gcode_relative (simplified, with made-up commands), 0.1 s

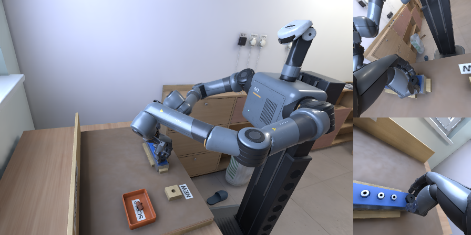R 598 -151 100, 0 0 -100, 97 -26 0, 28, tips 14 24 123, 26 69 125, 6 68 124, -14 43 57. L 565 35 99, -1 1 -100, 74 67 0, 28, tips 19 -24 124, 26 -70 125, 6 -67 124, -14 -43 56. Base. Camera 711 678 637, -25 -85 -46, -97 22 12

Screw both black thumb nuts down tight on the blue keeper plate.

T1 G91 G1 X-0.6 Y-0.5 Z-0.5 A0.0 B-0.4 C7.4 S29.7
T1 M100 (thumb) 0.0 1.3 0.0
T1 M100 (index) 0.2 -2.0 -1.0
T1 M100 (middle) 0.0 -0.9 0.1
T1 M100 (ring) 0.0 0.0 3.0
T2 G91 G1 X-0.2 Y0.4 Z0.1 A0.0 B0.1 C7.8 S29.5
T2 M100 (thumb) -1.0 -3.6 0.0
T2 M100 (index) 0.2 2.9 0.1
T2 M100 (ring) -0.1 1.1 5.0
